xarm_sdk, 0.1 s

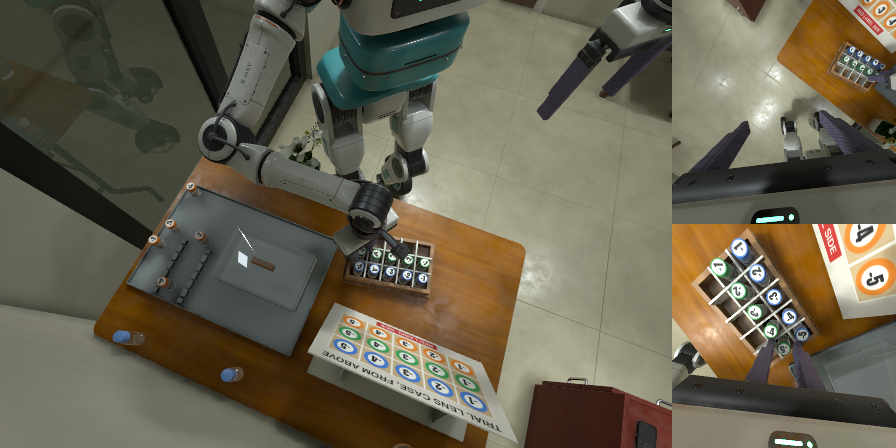R 447 -265 58, 0 0 -100, 21 -98 0, 34. L 420 133 379, 0 0 -100, 0 -100 0, 128. Base. Camera 652 -419 852, -34 15 -93, 38 93 1
right.set_servo_cartesian([447.3, -265.5, 58.0, -179.8, -0.1, 11.9])
right.set_gripper_position(224)
left.set_servo_cartesian([419.7, 133.2, 379.3, 180.0, 0.0, 0.1])
left.set_gripper_position(850)
base.move(0.0, 0.0, 0.0)

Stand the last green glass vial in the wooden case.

right.set_servo_cartesian([447.2, -265.6, 58.2, -179.8, -0.1, 11.8])
right.set_gripper_position(243)
left.set_servo_cartesian([419.7, 133.2, 379.4, 180.0, 0.0, 0.1])
base.move(0.1, -0.2, 0.0)
